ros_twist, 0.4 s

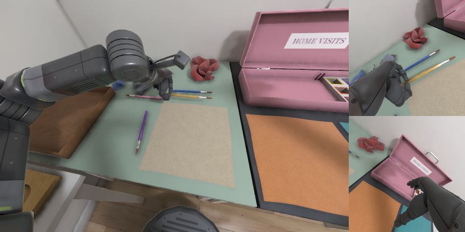R 503 -332 973, 0 0 -100, 100 0 0, 96, tips 15 -12 123, 21 106 124, 4 106 125, -13 107 122, -28 104 102. L 573 117 822, 1 -14 -99, -100 -2 0, 0, tips 18 -37 106, 19 -55 108, 7 -45 63, -10 -43 57, -22 -42 51. Base. Head 12 32. Camera 261 17 1116, 59 17 -79, 19 -98 -7

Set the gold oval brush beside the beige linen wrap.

right_twist: {linear: {x: 0.000, y: 0.000, z: 0.000}, angular: {x: 0.00, y: 0.00, z: 0.00}}
right_gripper: {position: 0.096}
right_thumb: {thumb_x: 0.000, thumb_y: 0.000, thumb_z: 0.000}
right_index: {index_x: 0.000, index_y: 0.000, index_z: 0.000}
right_middle: {middle_x: 0.000, middle_y: 0.000, middle_z: 0.000}
right_ring: {ring_x: 0.000, ring_y: 0.000, ring_z: 0.000}
right_little: {little_x: 0.000, little_y: 0.000, little_z: 0.000}
left_twist: {linear: {x: -0.127, y: -0.035, z: -0.034}, angular: {x: 0.00, y: -0.01, z: -0.02}}
left_gripper: {position: 0.000}
left_thumb: {thumb_x: 0.000, thumb_y: 0.000, thumb_z: 0.000}
left_index: {index_x: 0.000, index_y: 0.000, index_z: 0.000}
left_middle: {middle_x: 0.000, middle_y: 0.000, middle_z: 0.000}
left_ring: {ring_x: 0.000, ring_y: 0.000, ring_z: 0.000}
left_little: {little_x: 0.000, little_y: 0.000, little_z: 0.000}
cmd_vel: {linear: {x: 0.000, y: 0.000}, angular: {z: 0.000}}
head: {pan: 0.00, tilt: 0.00}
